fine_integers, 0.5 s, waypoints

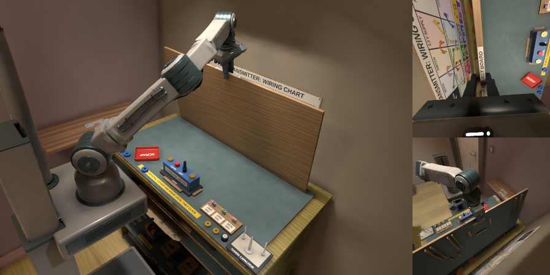R 671 -2 1281, 26 1 -97, -97 -3 -26, 19. Base. Camera -179 -739 1700, 59 58 -56, 73 -68 7
67086,-208,128052,-21117,20440,-2603,1920,0,0,0

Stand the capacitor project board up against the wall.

70751,-57,128893,-20696,20035,-3213,2211,0,0,0
